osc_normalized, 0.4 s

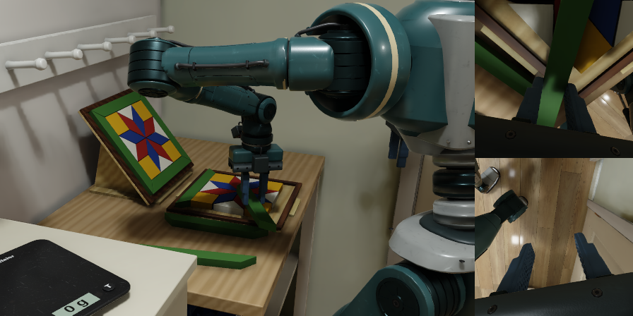R 301 -229 110, 0 1 -100, 88 -47 0, 52. L 337 185 68, -1 0 -100, -30 -96 0, 28. Base. Camera -564 813 567, 79 -51 -35, -53 -85 4

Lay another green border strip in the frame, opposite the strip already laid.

[0.000, 0.000, 0.000, 0.000, 0.000, 0.000, 0.06, 0.239, -0.582, -0.050, -0.001, -0.005, -0.666, 0.56, 0.000, 0.000, 0.000]
